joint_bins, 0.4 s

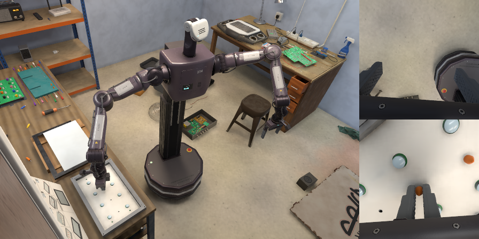R joints 29 79 -55 63 -63 2 -3, 352 -625 794, 0 0 -100, -96 27 0, 11. L joints -49 121 13 96 -48 16 119, 439 455 897, 0 0 -100, 0 -100 0, 110. Torso joints 765. Base. Camera 1178 -639 2069, -63 35 -69, 42 90 7

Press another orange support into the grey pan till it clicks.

128 122 127 120 131 127 124 0 127 129 129 128 128 128 129 255 128 128 128 128
